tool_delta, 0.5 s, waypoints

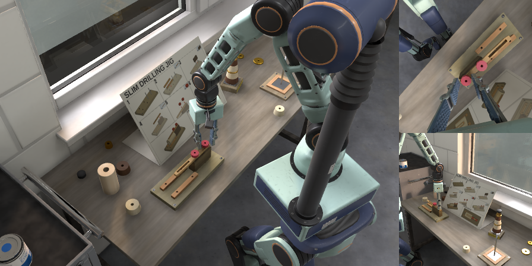R 23 1028 916, 0 100 0, -93 0 -36, 37. Base. Camera 1135, 0 73 68, 100 0 0

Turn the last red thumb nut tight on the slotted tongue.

R501500500501500379501
